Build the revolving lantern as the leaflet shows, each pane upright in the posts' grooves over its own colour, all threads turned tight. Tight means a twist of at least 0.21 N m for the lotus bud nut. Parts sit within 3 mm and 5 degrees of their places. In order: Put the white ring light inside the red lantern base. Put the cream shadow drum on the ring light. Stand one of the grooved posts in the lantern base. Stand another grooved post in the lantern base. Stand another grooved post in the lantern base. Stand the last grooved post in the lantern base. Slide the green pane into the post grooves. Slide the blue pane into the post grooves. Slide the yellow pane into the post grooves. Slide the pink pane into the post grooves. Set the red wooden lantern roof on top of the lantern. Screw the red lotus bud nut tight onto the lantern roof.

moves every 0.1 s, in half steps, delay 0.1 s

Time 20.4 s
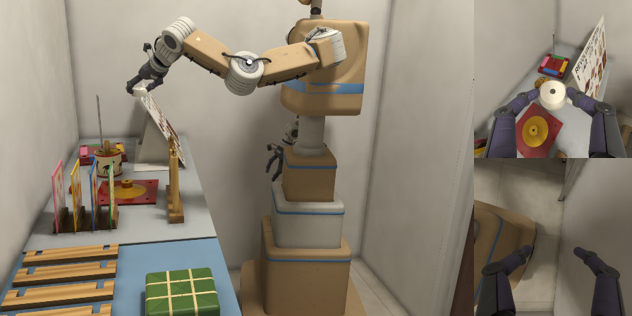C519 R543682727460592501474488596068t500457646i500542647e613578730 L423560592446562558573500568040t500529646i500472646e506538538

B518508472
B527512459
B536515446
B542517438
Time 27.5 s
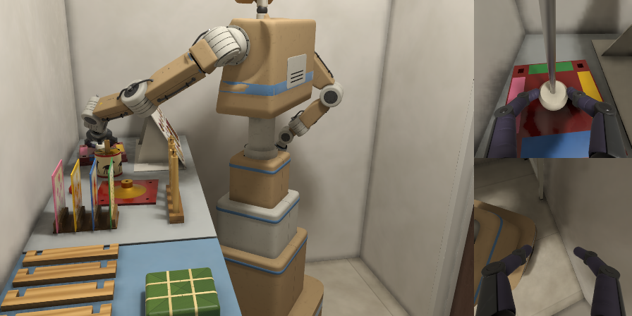C519 R537682721465592519521488597068t500457646i500542647e600578691 L368627655479561576596500527040t500529646i500472646e427564577

Lt500490498i500511498
Lt500497499i500504499
Lt500501500i500499500
L503502500t500503500i500497500
L503500500t500504500i500495500
Lt500512500i500487500
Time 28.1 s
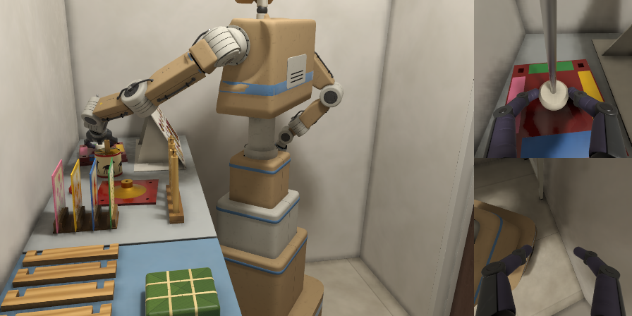C519 R537682721465592519521488597068t500457646i500542647e600578691 L368628655479562576596500527044t500531646i500471646e427564577

Lt500510500i500489500
hold
hold
hold
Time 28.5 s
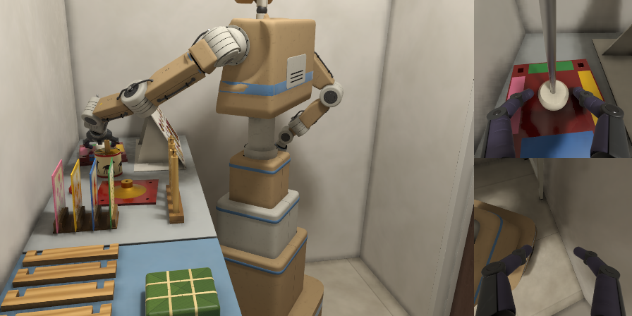C519 R537682721465592519521488597068t500457646i500542647e600578691 L368628655479562576596500527066t500542646i500459646e427564577

hold
Li500500501
L503494497
L506484489
L509470475
L514450459e505504429
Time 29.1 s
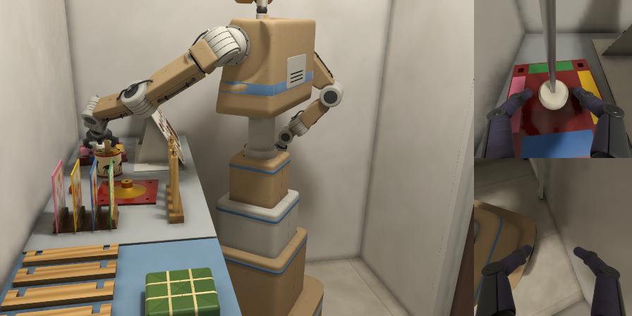C519 R537682721465592519521488597068t500457646i500542647e600578691 L368627654479562576596500527067t500542646i500458647e428564575

L519436450503496500500e511502415
L524428447503492500500
L529424446504488502500
L537444440507488502500
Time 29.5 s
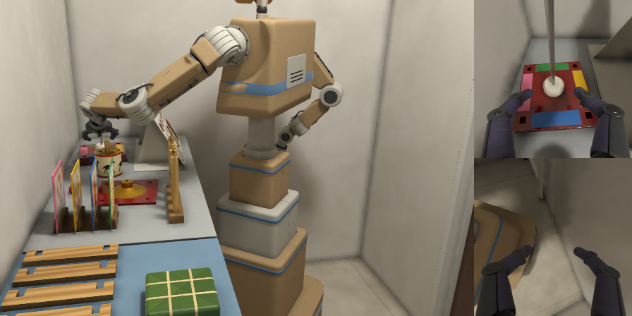C519 R537682721465592519521488597068t500457646i500542647e600578691 L371615644476561575595500531067t500542646i500459647e431566558

L543466438507488502500
L540480443504492502500
L530486458503496500500
L518492478503498500500
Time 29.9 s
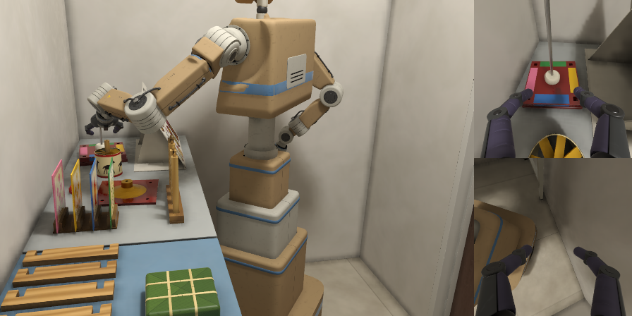C519 R537682721465592519521488597068t500457646i500542647e600578691 L379606632468558575592500539067t500542646i500459647e439566541

hold
hold
hold
hold
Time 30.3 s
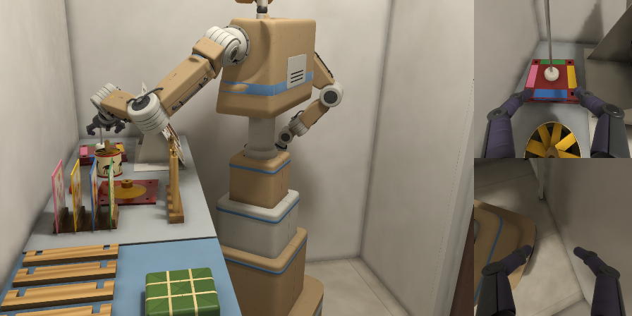C519 R537682721465592519521488597068t500457646i500542647e599578691 L381606629468558575592500540067t500542646i500459647e441566537

R500490500e497494491 L501490499e501494501
R500478500e495482483 L501476499e503486506
R503464500e493468481 L503462500e504476507
R503452500e496460481 L503452500e504468507
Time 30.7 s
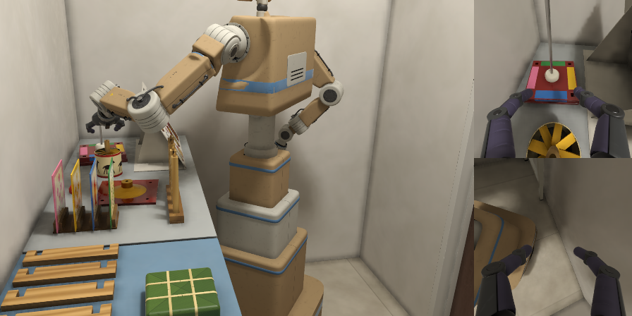C519 R537678721465592519521488597068t500457646i500542647e599576690 L380602628468558575592500540067t500542646i500459647e442565537

R500444500e499454479 L501442501e501464507
R501448501e498456483 L501446501e501464507
R503456500e496458490 L501452501e503464506
R503460500e495460491 L503458500e504464504
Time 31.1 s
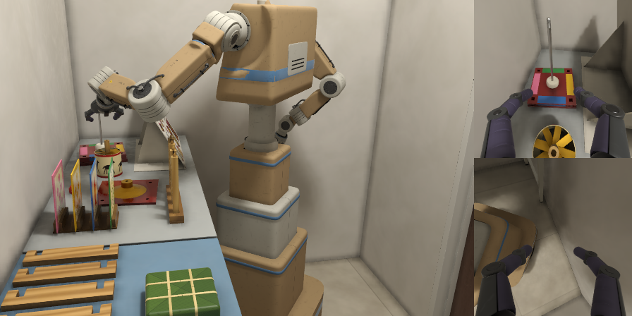C519 R537668721465592519521488597068t500457646i500542647e599567686 L380592629468558575592500540067t500542646i500459647e442557539

R501456499e496460490 L503454500e504464504
R501456499e496460490 L503456500e503464506
R503456500e495460489 L504456502e503464506
R501458501e493462490 L503456500e503464506
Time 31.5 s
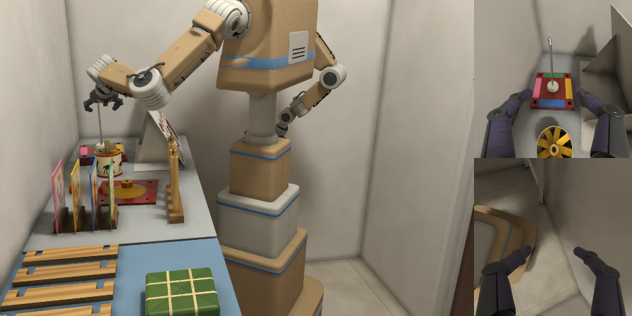C519 R537659721465592519521488597068t500457646i500542647e598558684 L380583629468558575592500540067t500542646i500459647e443550540

R501456501e493460490 L503452500e503464506
R501462499e490462490 L503460500e504466507
R501472499e486468491 L503472500e507472507
Re487486493 Le505488506
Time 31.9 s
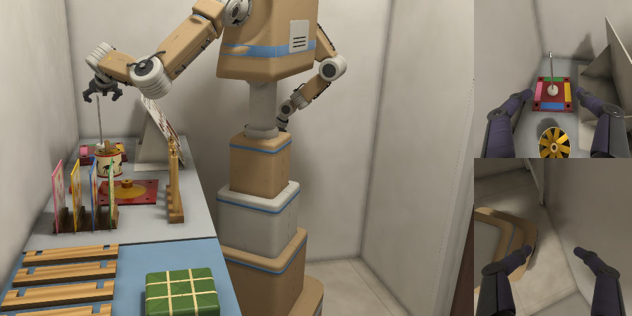C519 R537651720465592519521488597068t500457646i500542647e596550681 L380575629468558575592500540067t500542646i500459647e444542541

hold
hold
hold
hold
L507508487
